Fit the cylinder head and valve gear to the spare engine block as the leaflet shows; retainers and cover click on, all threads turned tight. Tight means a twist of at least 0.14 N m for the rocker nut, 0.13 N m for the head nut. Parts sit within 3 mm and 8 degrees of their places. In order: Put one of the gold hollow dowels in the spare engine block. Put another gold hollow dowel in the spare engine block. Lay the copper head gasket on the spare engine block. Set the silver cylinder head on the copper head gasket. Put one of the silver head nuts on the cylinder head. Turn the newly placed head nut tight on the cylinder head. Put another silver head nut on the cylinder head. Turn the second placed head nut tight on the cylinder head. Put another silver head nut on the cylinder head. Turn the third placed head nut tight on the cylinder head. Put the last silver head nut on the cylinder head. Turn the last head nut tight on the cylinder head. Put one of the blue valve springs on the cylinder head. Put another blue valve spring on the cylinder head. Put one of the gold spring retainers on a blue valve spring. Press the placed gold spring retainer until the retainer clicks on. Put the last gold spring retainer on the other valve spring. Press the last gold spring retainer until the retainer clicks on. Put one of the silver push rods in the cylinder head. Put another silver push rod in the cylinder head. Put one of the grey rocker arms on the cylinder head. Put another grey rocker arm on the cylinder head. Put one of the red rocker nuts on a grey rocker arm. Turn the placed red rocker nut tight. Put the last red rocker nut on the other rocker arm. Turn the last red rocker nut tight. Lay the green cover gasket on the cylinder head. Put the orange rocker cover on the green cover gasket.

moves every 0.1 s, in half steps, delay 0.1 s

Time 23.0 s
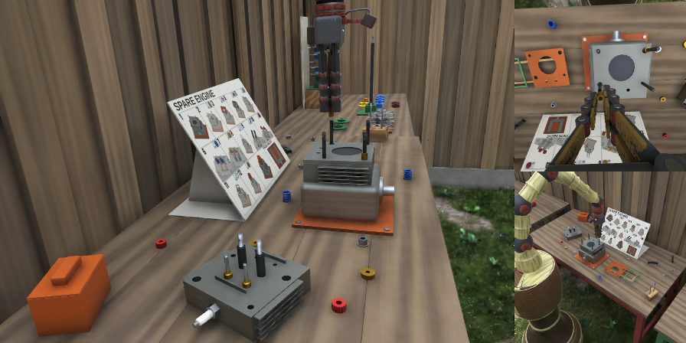C519 R538536467500600500470500405009e606396427

hold
R503498499
R504502501
R504506501
R502508501
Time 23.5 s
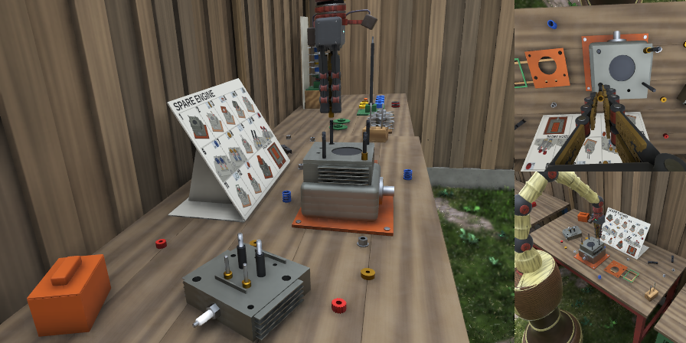C519 R539536467500600500470500405009e606397428

R503510499
R503514499
R503526499
R503538499
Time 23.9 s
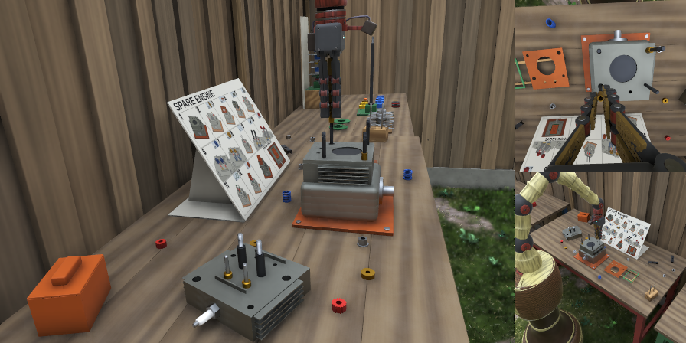C519 R539540467500600500470500405009e605398428

R503544499
R503546499
R503536499
R503524499
